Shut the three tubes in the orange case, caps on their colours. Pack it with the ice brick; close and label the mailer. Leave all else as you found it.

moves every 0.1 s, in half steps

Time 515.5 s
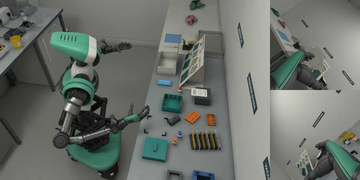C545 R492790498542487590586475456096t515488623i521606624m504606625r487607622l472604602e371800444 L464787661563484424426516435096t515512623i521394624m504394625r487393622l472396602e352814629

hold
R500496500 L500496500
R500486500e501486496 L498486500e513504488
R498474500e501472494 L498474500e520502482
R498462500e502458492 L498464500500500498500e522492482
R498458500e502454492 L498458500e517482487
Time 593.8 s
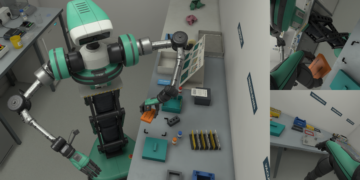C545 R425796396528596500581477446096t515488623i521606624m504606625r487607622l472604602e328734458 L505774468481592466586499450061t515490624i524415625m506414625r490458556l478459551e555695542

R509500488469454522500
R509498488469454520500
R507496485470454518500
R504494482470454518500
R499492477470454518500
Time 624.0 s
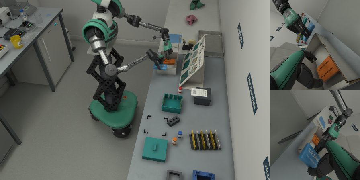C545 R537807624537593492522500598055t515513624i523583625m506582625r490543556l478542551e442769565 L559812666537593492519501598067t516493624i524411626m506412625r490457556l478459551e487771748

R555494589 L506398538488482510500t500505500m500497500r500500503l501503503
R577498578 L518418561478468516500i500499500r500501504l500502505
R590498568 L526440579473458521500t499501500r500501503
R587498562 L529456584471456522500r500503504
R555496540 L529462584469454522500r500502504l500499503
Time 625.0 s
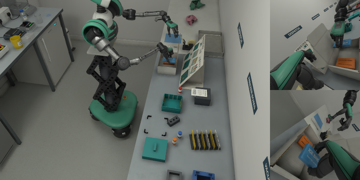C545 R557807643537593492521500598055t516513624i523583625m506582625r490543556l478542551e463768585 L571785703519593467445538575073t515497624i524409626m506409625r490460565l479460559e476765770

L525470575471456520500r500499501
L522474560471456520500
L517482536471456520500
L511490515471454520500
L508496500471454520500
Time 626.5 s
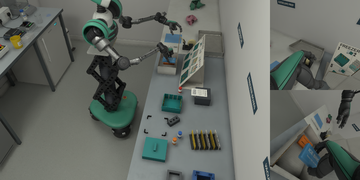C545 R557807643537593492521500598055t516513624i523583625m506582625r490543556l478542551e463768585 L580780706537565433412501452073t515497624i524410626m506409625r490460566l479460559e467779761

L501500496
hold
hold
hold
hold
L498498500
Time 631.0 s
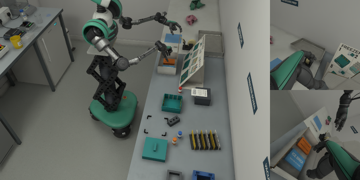C545 R554802644538592493520500598067t516505624i524588625m507588626r490540566l479539559e462768583 L579780706538564433413500450073t515497624i524410626m506409625r490460566l479460559e467780759

hold
hold
R501486484516518503500t499506500i500495500m500494500 L491498504t500495500i500505500m500505500
R501470467529536506500t499511500i500489500m500489500 L484496507500498500500t500489500i500510500m500511500
R501462457535546508500t500512500i500488500m500488500 Lt500489500i500511500m500512500
R499460459535546508500t500511500i500489500m500489500 Lt500489500i500511500m500512500
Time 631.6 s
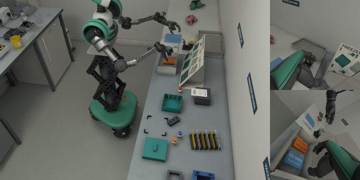C545 R554798639534594500539486591049t515515625i524578626m507578626r490540566l479539559e457770579 L577780707538564434414500449055t515488625i524418626m506418626r490460566l479460559e465781759

R501462459537546508500t500504500i500495500m500494500 Lt500490500i500510500
R502462460537546508500t500502500i500496500m500496500 Lt500492500i500505500m500505500
R500464461535544508500t500503500 L500500500t500498500i500504500m500504500
R498464461535544508500t500505499i500497499m500497499 Lm500501500
R498466461537546508500t500501500i500499500m500500499 Lt500495499i500505499m500504499r500500499
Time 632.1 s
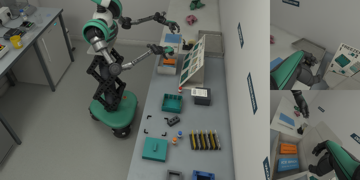C545 R554789630531594515569466564036t515521625i524571626m507571626r490540566l479539559e448774575 L578780707538564434414500450037t515479625i524428626m506427626r490460566l479460559e465781759

R498470461537546510500t500501500m500501500 Lt500498500i500501500m500501500r499500500
R500474461535546509500i500501500 Lt500495499i500502499m500503499
R500478461535544508500 Lt500501500i500498500m500499500
R500484461535546508500
R498488461537546508500
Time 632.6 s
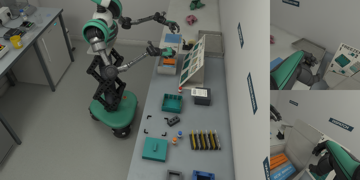C545 R554782620535588533590458515034t515522624i524571625m507572625r490540566l479539559e440779577 L577780707538564434414500450033t515477624i524429625m506429625r490460566l478460559e465781759

R498490463537546508500
R498494463535544508500
R498496463535546509500
R498498463535546509500
R498500463537546508500
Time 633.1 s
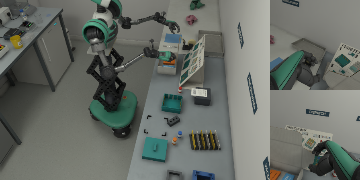C545 R554780611544579543590467470034t515522624i524571625m507572625r490540566l479539559e435786586 L577780707538564434414500450034t515478624i524429625m506428625r490460566l478460559e465781759

R498502463535546508500
R498502463535546508500
R497502465535544509500e503514544
R497502465537544510500e504506517
R499502467533542509500e504498499
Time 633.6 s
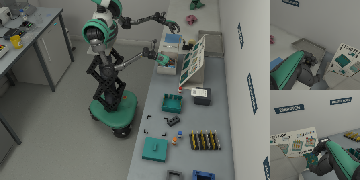C545 R554780601558567546568491428034t515522624i524571625m507572625r490540566l479539559e434791596 L577780707538564434414500450034t515478624i524429625m506428625r490460566l478460559e465781759

R499502477522528505500e503498495
Re501498496
R500500500502502500500
hold
hold
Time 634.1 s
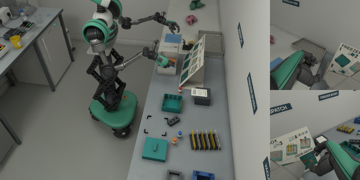C545 R554780598562564545559500419034t515522624i524571625m507572625r490540566l479539559e435790596 L577780707538564434414500450034t515478624i524429625m506428625r490460566l478460559e465781759

R500500500
R505502503 L503502495
R529508518e521492496 L520510472
R555518538e540484496 L536518444
R559524549e541484501 L535524430
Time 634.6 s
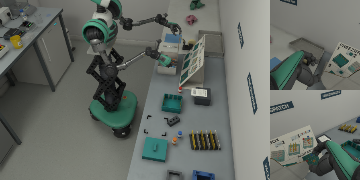C545 R561782603562564545559500419034t515522624i524571625m507572625r490540566l479539559e439789595 L582782700538564434414500450034t515478624i524429625m506428625r490460566l478460559e469781755

R546526553500502500500e533488501 L521526431
R527524555e522494505 L503524437
R514518550e513496505 L490520449
R505510532e507498504 L490510469
R501502513 L495504487
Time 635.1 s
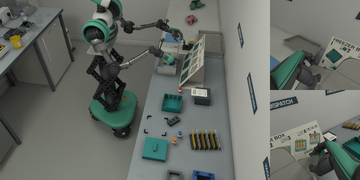C545 R567787614562564544558500419034t515522624i524571625m507572625r490540566l479539559e444787596 L582787688538564434414500450034t515478624i524429625m506428625r490460566l478460559e471784745

hold
L500500500500502500500
hold
hold
hold
Rt500505500i500496500m500495500 Lt500496500i500504500m500504500
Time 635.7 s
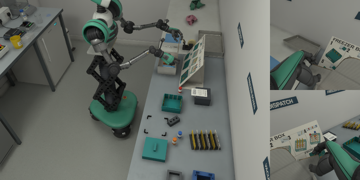C545 R567787614562564545558500419034t515522624i524571625m507572625r490540566l479539559e444787596 L582787687538564433413500450034t515478624i524429625m506428625r490460566l478460559e471784746

hold
Rt500505500m500494500 Lt500496500i500504500m500504500
Rt500504500i500496500m500494500 Lt500497500i500504500m500504500
Rt500504500i500496500m500494500 Lt500497500i500504500m500504500
Rt500504500i500496500m500494500 Lt500497500i500504500m500504500
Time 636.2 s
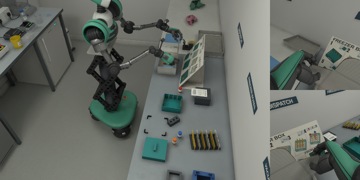C545 R567787614562564545558500419020t515529624i524565625m507563626r490540566l479539559e444787596 L582787687538564433413500450023t515472624i524435625m506434625r490460566l478460559e471784746

Rt500504500i500496500m500494499 Lt500497500i500504500m500505500
Rt500504500i500496500m500494499 Lt500496500i500504500m500505500
Rt500504500i500496500m500494500 Li500504500m500505500
Rt500499500i500496500m499500500 Lt500496500i500504500m500505500
Ri500496500 Lt500496500i500504500m501500500
